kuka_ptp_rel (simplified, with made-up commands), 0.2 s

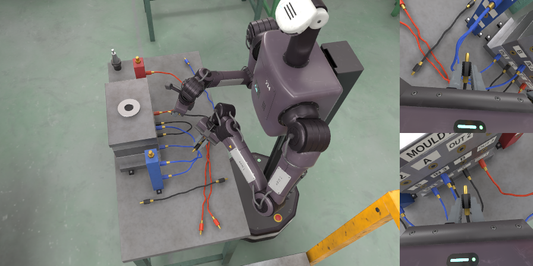R joints -9 11 -10 128 -34 -101 70, 419 -187 197, 35 -18 -92, -42 -91 1, 16. L joints 16 19 -63 122 -24 -106 129, 351 -4 192, 49 10 -87, 61 -75 25, 16. Torso joints 754. Base. Camera 489 647 1348, -11 -52 -85, -98 19 1

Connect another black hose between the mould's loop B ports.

R: PTP_REL {A1 -2.20, A2 -3.55, A3 6.64, A4 -1.88, A5 -2.62, A6 6.23, A7 -11.91}
R: GRIP(0.2)
L: PTP_REL {A1 4.71, A2 -2.32, A3 -1.46, A4 -7.32, A5 -4.00, A6 9.31, A7 -5.51}
L: GRIP(0.4)
